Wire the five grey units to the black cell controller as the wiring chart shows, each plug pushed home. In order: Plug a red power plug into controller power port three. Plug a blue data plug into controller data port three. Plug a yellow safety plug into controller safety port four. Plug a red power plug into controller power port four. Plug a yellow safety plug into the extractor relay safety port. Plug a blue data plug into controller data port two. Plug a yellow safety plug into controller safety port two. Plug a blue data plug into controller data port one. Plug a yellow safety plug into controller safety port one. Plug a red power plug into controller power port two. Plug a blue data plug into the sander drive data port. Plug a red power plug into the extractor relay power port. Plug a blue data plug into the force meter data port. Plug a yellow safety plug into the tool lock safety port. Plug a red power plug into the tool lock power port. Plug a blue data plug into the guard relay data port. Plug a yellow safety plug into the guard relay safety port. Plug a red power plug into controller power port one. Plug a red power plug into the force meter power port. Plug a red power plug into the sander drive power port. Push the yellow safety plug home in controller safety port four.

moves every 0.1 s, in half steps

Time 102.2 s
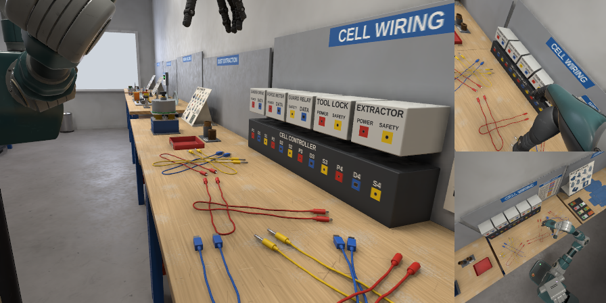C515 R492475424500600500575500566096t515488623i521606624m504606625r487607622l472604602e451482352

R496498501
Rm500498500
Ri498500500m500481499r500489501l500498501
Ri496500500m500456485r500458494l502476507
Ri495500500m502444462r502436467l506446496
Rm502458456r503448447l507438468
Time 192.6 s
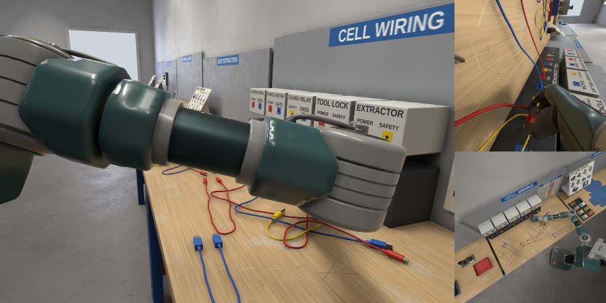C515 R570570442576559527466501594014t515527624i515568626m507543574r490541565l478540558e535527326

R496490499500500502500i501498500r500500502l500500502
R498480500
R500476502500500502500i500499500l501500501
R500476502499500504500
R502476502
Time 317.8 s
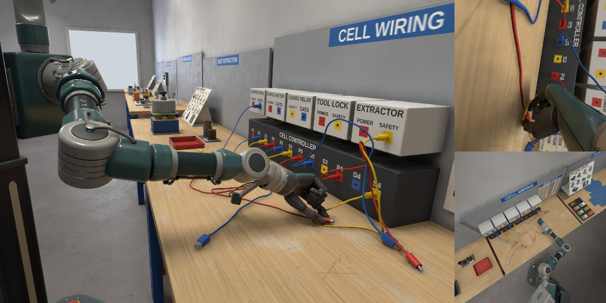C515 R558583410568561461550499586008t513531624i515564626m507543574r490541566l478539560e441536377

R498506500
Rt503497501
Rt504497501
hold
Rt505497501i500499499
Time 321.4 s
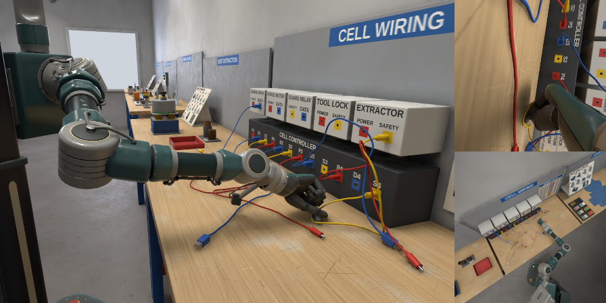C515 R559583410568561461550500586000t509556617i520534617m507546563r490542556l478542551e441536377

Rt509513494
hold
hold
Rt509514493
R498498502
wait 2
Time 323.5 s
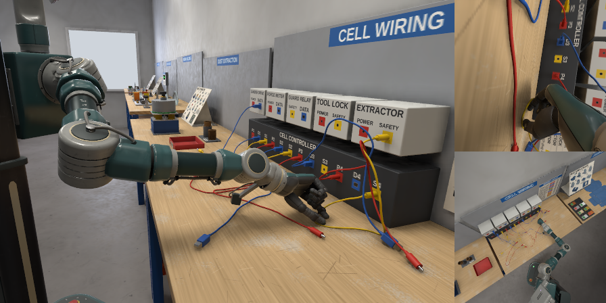C515 R558583410568561461550500586009t513531624i515566625m506544574r490541566l478539559e441536377

R498500500t505495501i500501500
hold
Rt505495501i499500500
R498498500t502501500i500497499
R498480500t502507499i501492498m500499498r500500498l501500498
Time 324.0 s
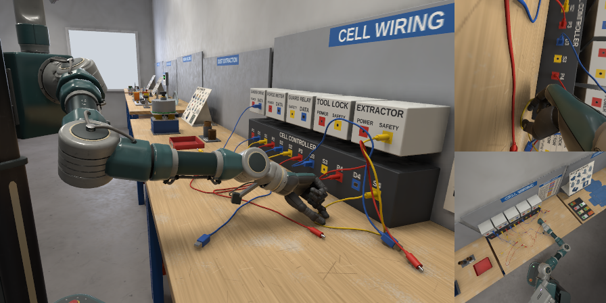C515 R559582410568562460550500586009t515530624i515564625m506544574r490541566l478539559e441536377

R498462500t502511497i502489497m500500497r500500497
R498450502t501511497i502491497m500500497l501500497
R497452505t499494502i499505502m500500502r500500502l500500502
R499470504m500500502r500500502l500500502
Rt499490502m500500502
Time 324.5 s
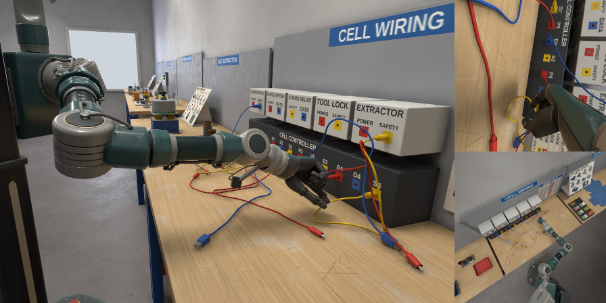C515 R558573410568562460550500586007t515531625i515563625m506544573r490540566l479539559e441531375

Rm500500501r500500501
hold
Ri500501500
hold
R496498503
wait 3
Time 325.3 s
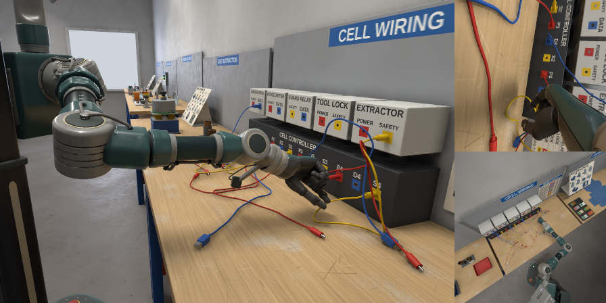C515 R558572410568562460550500586010t515529624i515564626m506544574r490540566l479539559e441531375

R487474498e494480491
R474446495e484466483
R463424489e473458477
R458414486e469456478
R463420489e472460481
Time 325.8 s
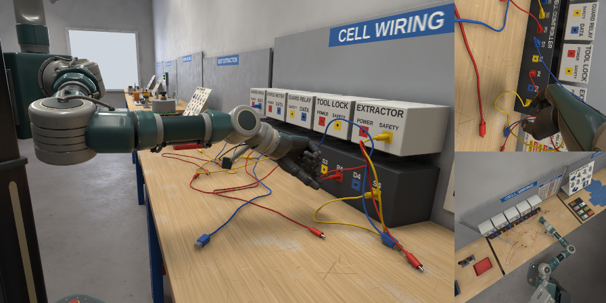C515 R552557408568561460550500586010t515529624i515564626m506544574r490540566l479539559e434523370

R472438491e477470486
R485466497e491482494
hold
hold
R498500502
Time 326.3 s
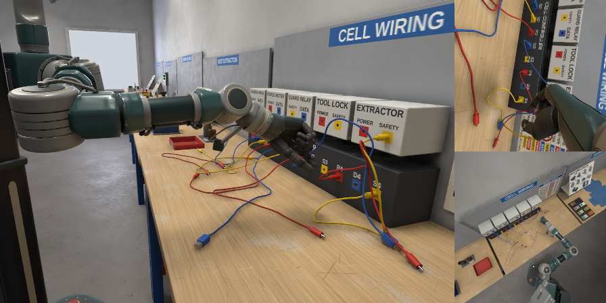C515 R548549407568562460550500586010t515529624i515564626m506544574r490540566l479539559e431518368

hold
R497498505500498500500
R498500513500496500500
R498500519502492502500e511484502
R498500529505488503500e510470500
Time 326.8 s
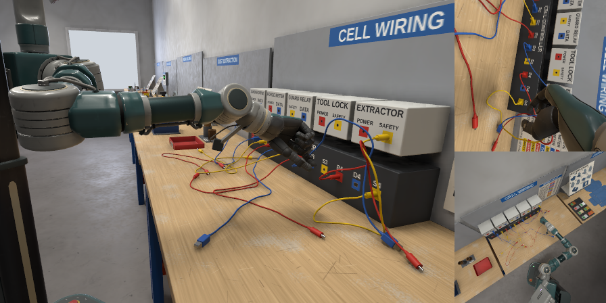C515 R548549409569562463547499588010t515529624i515564626m506544574r490540566l479539559e431517368

R497500535505486503500e510464500
R494500542507486503500e513460502
R493502546509484504500e519452502
R494502548511484504500e520446508
R495502548513486503500e527442513
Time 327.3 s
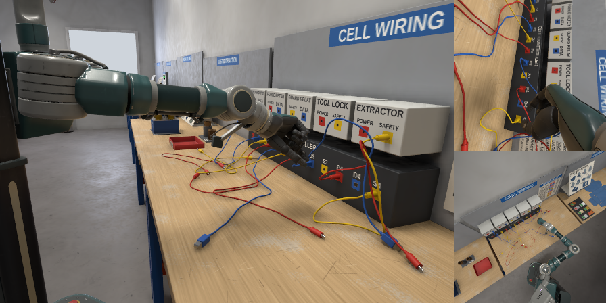C515 R547550420571567478535494594010t515529624i515564626m506544574r490540566l479539559e435505369

R495502548513488503500e528438517
R499504543515492503500e531442520
R503508536515498501500e533448524
R507512525513506502500e536454527
R509516514511512502500e537456531
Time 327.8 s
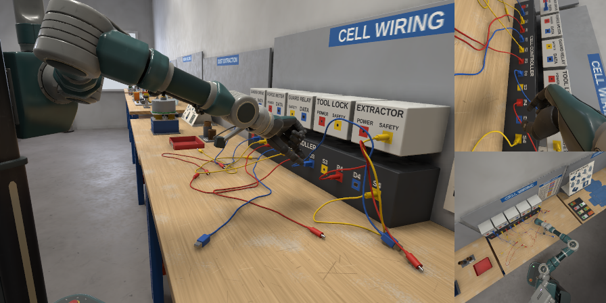C515 R548552430570570490531483593010t515529624i515564626m506544574r490540566l479539559e443487375

R513520502508516500500e538458535
R515524485504522501500e536462536
R515530472500528500500e538470537
R514532460494532499500e539474539
R510536449490532502500e537478539
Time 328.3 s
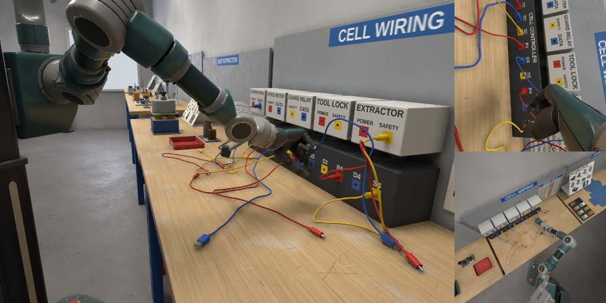C515 R552559424567571476550481584010t515529624i515564626m506544574r490540566l479539559e452476385

R504534440486532501500e534480538
R497532437484532501500e534486538
R493530434482532502500e532490534
R490526439482530502500
R488520443484526501500
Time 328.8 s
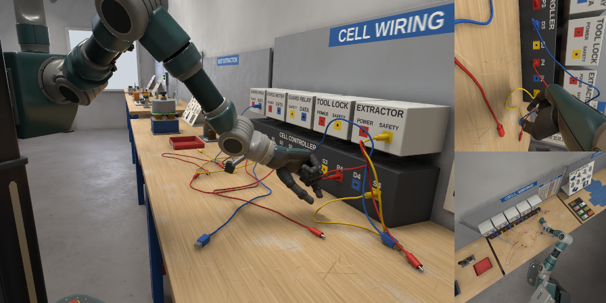C515 R552567406555566449573492568010t515529624i515564626m506544574r490540566l479539559e460471394

R486514454486520503500
R487510464488514502500
R491506477492510502500
R494502489496506501500
hold
